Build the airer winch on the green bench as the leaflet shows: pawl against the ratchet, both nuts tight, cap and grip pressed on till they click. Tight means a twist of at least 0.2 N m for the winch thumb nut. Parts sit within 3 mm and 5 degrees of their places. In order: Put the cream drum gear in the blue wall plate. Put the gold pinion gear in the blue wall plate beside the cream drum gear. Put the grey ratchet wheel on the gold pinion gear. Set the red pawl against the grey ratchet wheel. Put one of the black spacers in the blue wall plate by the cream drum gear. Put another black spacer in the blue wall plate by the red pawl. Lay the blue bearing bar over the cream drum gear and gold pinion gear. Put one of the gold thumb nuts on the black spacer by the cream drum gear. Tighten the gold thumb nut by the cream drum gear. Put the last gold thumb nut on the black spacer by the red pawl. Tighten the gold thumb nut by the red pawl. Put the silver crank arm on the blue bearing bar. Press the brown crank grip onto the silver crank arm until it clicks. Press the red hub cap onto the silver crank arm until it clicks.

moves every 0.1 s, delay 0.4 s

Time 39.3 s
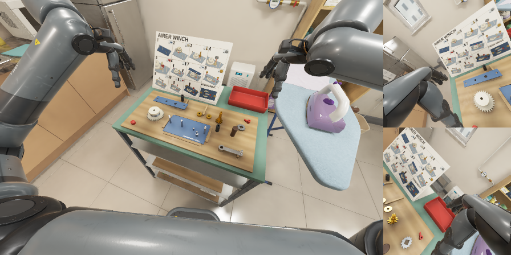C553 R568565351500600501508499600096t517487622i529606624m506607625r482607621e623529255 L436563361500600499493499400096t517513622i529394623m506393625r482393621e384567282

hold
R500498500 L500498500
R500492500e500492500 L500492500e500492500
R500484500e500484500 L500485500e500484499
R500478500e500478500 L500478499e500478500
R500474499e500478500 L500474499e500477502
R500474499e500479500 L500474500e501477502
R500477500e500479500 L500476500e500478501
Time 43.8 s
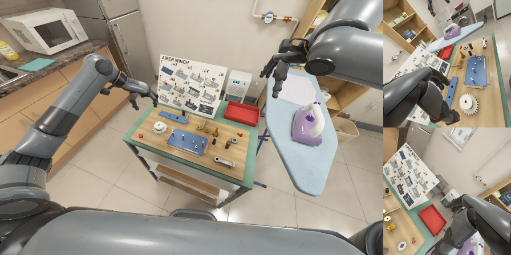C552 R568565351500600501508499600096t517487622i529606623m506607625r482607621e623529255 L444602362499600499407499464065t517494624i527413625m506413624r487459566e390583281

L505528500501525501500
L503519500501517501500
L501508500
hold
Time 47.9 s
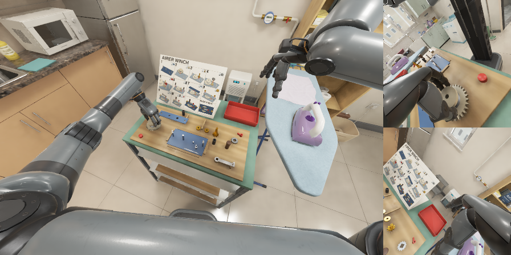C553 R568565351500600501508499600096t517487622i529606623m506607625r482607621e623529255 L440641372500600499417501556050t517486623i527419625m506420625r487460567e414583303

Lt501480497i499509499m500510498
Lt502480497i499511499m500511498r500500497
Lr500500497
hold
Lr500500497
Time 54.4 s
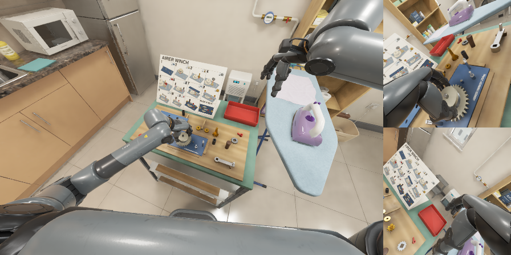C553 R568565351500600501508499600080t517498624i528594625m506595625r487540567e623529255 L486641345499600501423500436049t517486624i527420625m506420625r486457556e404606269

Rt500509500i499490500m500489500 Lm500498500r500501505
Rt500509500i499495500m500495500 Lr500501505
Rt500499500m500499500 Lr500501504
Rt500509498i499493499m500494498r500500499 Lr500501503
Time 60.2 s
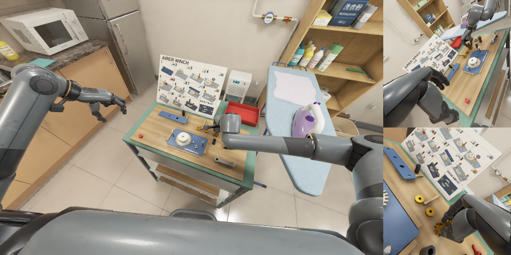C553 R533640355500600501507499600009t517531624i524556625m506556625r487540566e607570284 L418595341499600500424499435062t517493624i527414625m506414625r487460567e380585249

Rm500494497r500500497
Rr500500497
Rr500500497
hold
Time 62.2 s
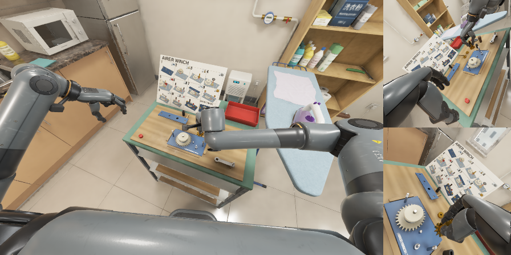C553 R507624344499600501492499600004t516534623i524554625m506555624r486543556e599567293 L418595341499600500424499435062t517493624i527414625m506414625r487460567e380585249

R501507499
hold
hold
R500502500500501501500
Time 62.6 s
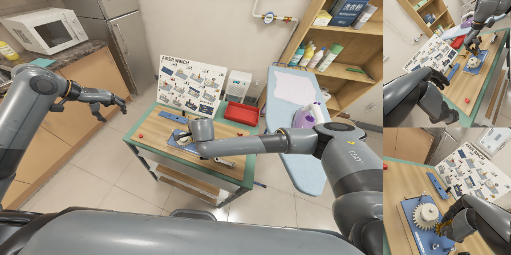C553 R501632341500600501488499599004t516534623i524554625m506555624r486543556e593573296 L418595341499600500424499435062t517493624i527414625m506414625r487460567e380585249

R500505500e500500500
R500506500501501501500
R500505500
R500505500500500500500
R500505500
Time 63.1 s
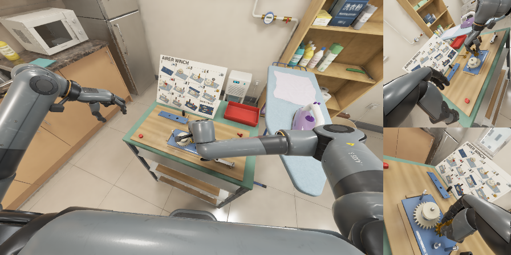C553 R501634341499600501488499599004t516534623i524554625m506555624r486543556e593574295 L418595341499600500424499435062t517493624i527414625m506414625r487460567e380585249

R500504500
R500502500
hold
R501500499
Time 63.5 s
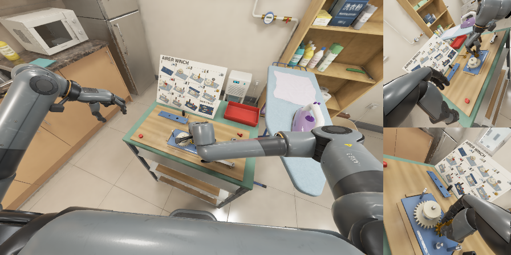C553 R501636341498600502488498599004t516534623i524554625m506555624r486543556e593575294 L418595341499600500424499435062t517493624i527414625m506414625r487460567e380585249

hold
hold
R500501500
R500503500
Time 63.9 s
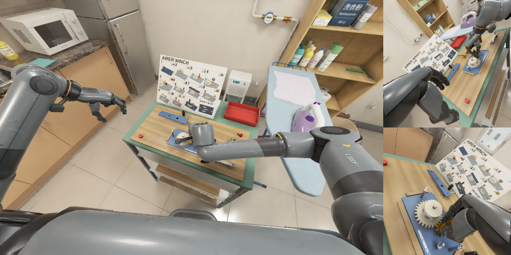C553 R501638341498600502488498599004t516534623i524554625m506555624r486543556e592576294 L418595341499600500424499435062t517493624i527414625m506414625r487460567e380585249

R500503500t504518494i499487495m500493497
R500502500
hold
hold
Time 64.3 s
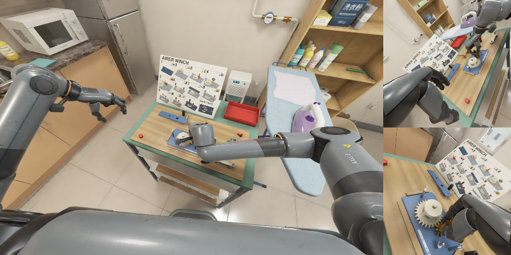C553 R501638341498600502488498599004t516534623i524554625m506555624r486543556e593576294 L418595341499600500424499435062t517493624i527414625m506414625r487460567e380585249

Rt501510497i499493497m500497498
Rt500501500i500500499m500500499
Rt500499500i500501500m500501500
Rt500499500i500502500m500502500
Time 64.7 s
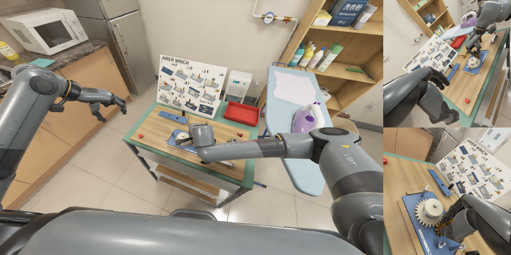C553 R501639341498600502488498599004t517534623i524554625m506554624r486543556e592576294 L418595341499600500424499435062t517493624i527414625m506414625r487460567e380585249

Rt500498499i500502500m500502500
Rt500498500i500503500m500503500
Rt500492500i501513500m500511500r500499504
Rt500488500i502516499m500515500r500499505
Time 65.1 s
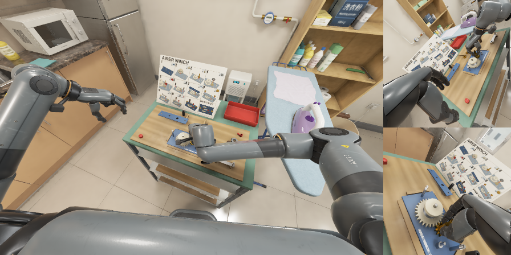C553 R501639341498600502488498599006t517532624i524555625m506555624r486543556e592577294 L418595341499600500424499435062t517493624i527414625m506414625r487460567e380585249

Rt500484500i502518499m500518500r500499505
Rt500487500i501514500m500514500r500499506
Rt500493500r500499505
Rr500499504
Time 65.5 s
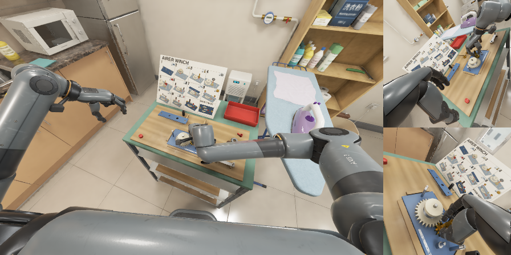C553 R501639341498600502488498599020t517527624i525563625m506563624r487542558e592576294 L418595341499600500424499435062t517493624i527414625m506414625r487460567e380585249

hold
hold
R500497500
R500492500
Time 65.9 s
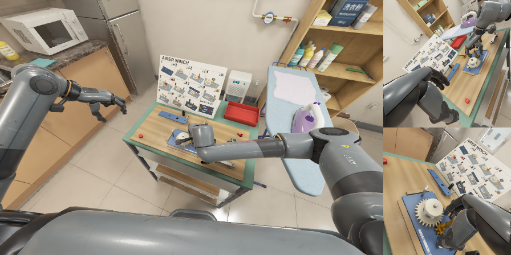C553 R501639341498600502488498599051t517513624i527580625m506580624r487541565e592576294 L418595341499600500424499435062t517493624i527414625m506414625r487460567e380585249

R500484500
R501476500
R508473500500499500500e510483500
R521476500500496500500e520478493
R536483502500494500500
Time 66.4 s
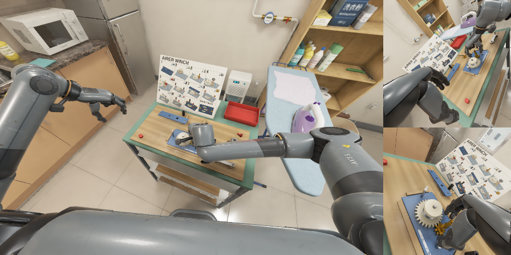C553 R501638341498600502488498599051t516512623i527580625m506580624r487540566e593576294 L418595341499600500424499435062t517493624i527414625m506414625r487460567e380585249

R550492503499492499500
R559498503499491499500
R560499503499490500500e539470457
R559501503499491500500e531467459
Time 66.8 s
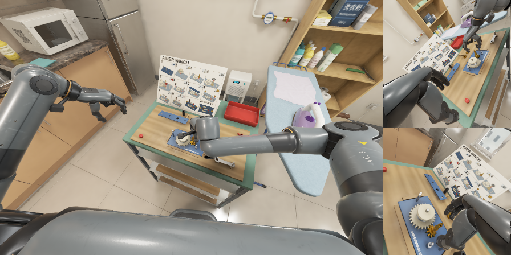C553 R505627341498600502486498599051t516513623i527580625m506580624r487540566e598569293 L418595341499600500424499435062t517493624i527414625m506414625r487460567e380585249

R557501504500491500500
R553503504500492500500
R545506503500493500500
R535511502500494499500
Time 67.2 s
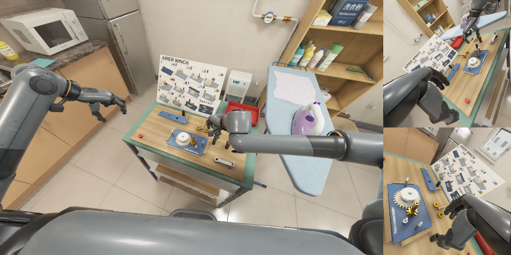C552 R528625343499600501473499596051t516513623i527580625m506580624r487540566e615558278 L418595341499600500424499435062t517493624i527414625m506414625r487460567e379585249

R522516501499495499500
R511514501499497500500
R504508500500499500500
hold
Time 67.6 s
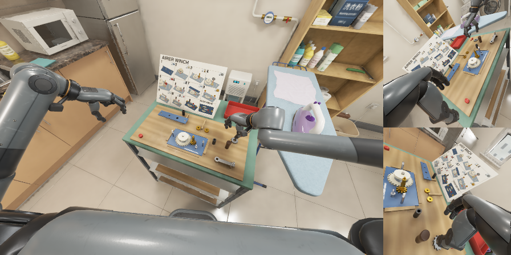C552 R549626344499600501462499593051t516513623i527580625m506580624r487540566e623547263 L418595341499600500424499435062t517493624i527414625m506414625r487460567e380584249

hold
hold
R499501501
R498504502500499500500
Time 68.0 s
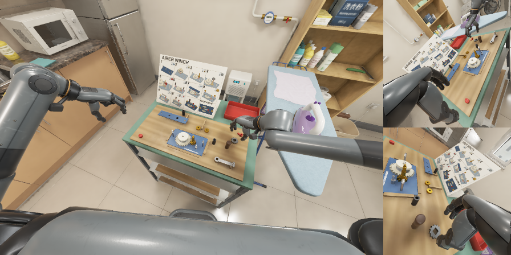C553 R557631344500600500456499590051t516513623i527580625m506580624r487540566e624547261 L418595341499600500424499435062t517493624i527414625m506414625r487460567e380584249

R499510502
R500516500
R500519499
R500518500
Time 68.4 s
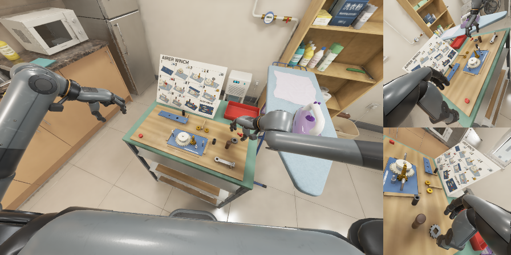C552 R557631344500600501456499590051t516513623i527580625m506580624r487540566e624548261 L418595341499600500424499435062t517493624i527414625m506414625r487460567e379584249

R501518500
R500517500
R500513500
R500509500
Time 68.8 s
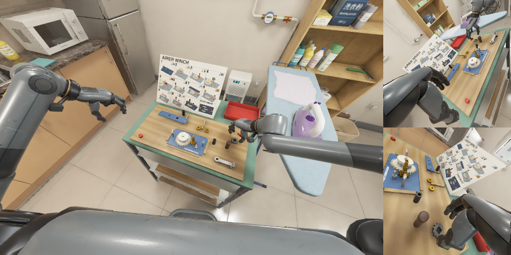C553 R557637345500600501456499590051t516513623i527580625m506580624r487540566e623551263 L418595341499600500424499435062t517493624i527414625m506414625r487460567e380584249

R500506500
R500505500
hold
hold
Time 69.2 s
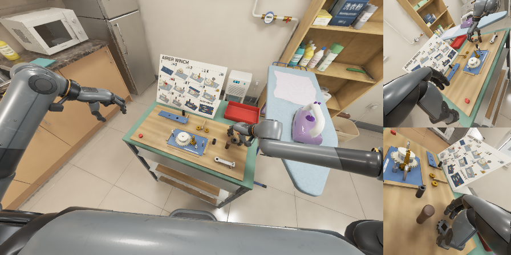C553 R557644345500600501456499590051t516513623i527580625m506580624r487540566e623556263 L418595341499600500424499435062t517493624i527414625m506414625r487460567e379584249

Rt501501500
hold
Rt500504500i500497500m500498500
Rt500506500i500495500m500495500
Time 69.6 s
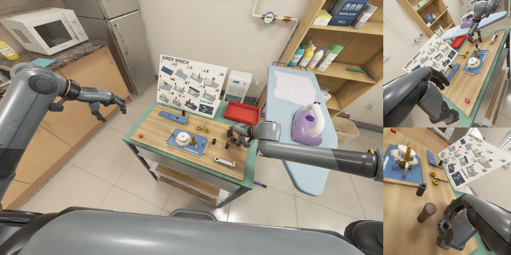C552 R557646345500600501456499590052t516512623i527580625m506580624r487540566e622558264 L418595341499600500424499435062t517493624i527414625m506414625r487460567e380585249

hold
Ri500495500m500496500
Rt501505500i499495500m500496500
Ri499495500m500496500
Rt501505500i499494500m500496500
Rt500505500i499494500m500496500
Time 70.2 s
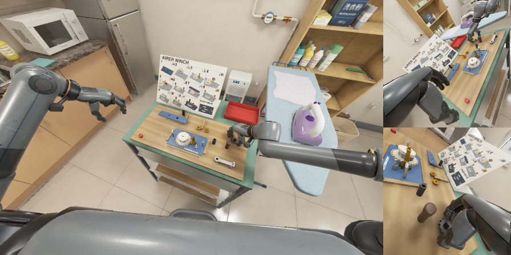C552 R557646345500600501456499590045t516515623i526576625m506575624r487540566e622558264 L418595341499600500424499435062t517493624i527414625m506414625r487460567e380585249

Rt500505500i499494500m500496500
Rt500505500i499493500m500496500
Rt500502500i499493500m500501500
Rt500501500i499493500
hold
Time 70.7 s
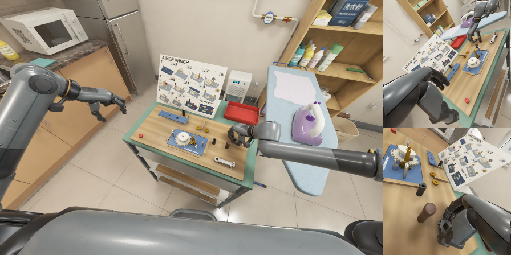C552 R557646345500600501456499590037t517517624i526571625m506571624r487540566e622558264 L418595341499600500424499435062t517493624i527414625m506414625r487460567e380584249

Rt501507499i500496498m500497499
Rt501512498i500495498m500494499r500500498
Rt501516497i499493497m500493498r500500497
Rt501514498m500495499
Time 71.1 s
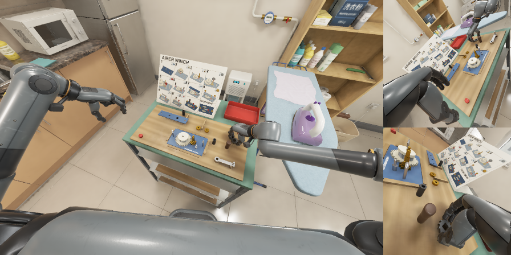C552 R557646345499600501456499590033t516518624i525565626m506570624r487540566e622558264 L418595341499600500424499435062t517493624i527414625m506414625r487460567e380584249

Rt501514498i499492498r500500497
Rm500495499r500500497
hold
Rr500500497
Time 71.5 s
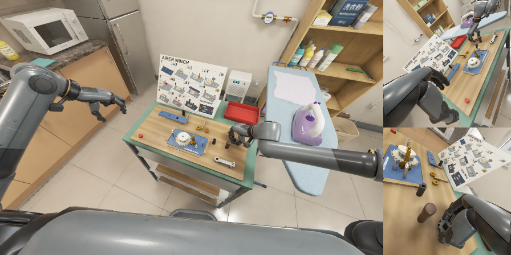C552 R557646345500600501456499590030t516519624i525564625m506568624r487540565e622558264 L418595341499600500424499435062t517493624i527414625m506414625r487460567e380585249

hold
R501501500
Rr500501498
R501500500
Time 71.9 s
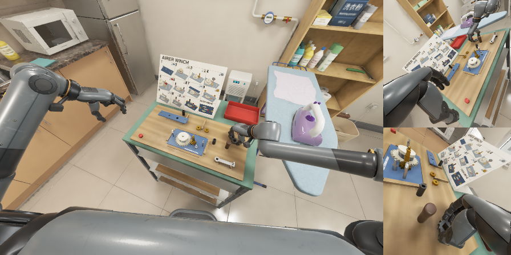C552 R557646345500600501456499590030t516520624i525564625m506568624r487540561e622558264 L418595341499600500424499435062t517493624i527414625m506414625r487460567e380584249

hold
Rr500501499
R500499500
hold
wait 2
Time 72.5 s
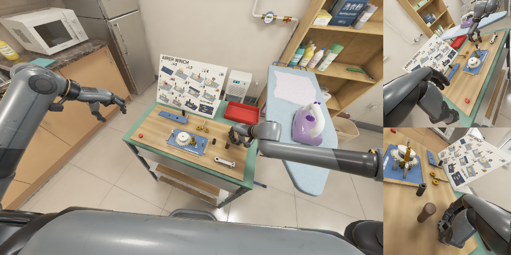C552 R557646345500600501456499590030t516520624i525564625m506568624r487541558e622557264 L418595341499600500424499435062t517493624i527414625m506414625r487460567e380584249

R500499500
R500498500
R500497500
R500493499
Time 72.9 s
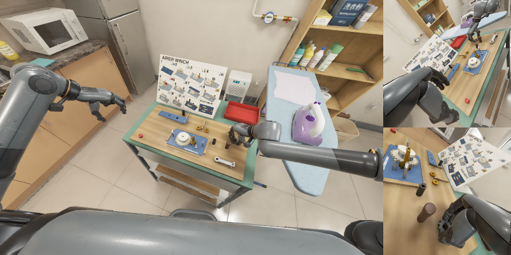C553 R557646345500600501456499590030t516520624i525564625m506568624r487542557e622557264 L418595341499600500424499435062t517493624i527414625m506414625r487460567e379584249

R500487499
R500479500e501483500
R499472501
R497464500499502500500
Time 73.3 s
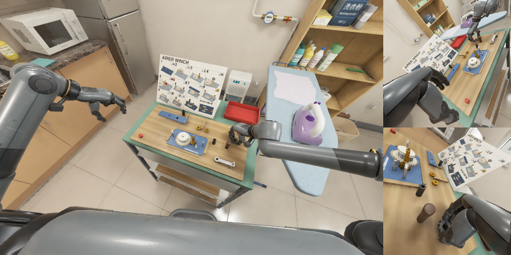C553 R557645345500600501456499590030t516520624i525564625m506568624r487542557e622557263 L418595341499600500424499435062t517493624i527414625m506414625r487460567e379584249

R493460499499505500500
R477466499500509500500
R460478498500512499500
R450489498500513499500
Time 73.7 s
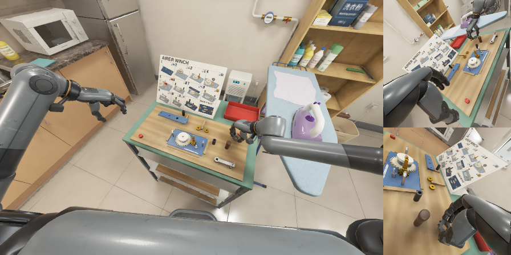C553 R557637345500600501456499590030t516520624i525564625m506568624r487542557e623551263 L418595341499600500424499435062t517493624i527414625m506414625r487460567e379585249

R447495498500514500500e480524539
R446499498500514500500e474524543
R446499497500514500500e466526545
R448500497500514500500t503513498m500494498r500501499e461527542
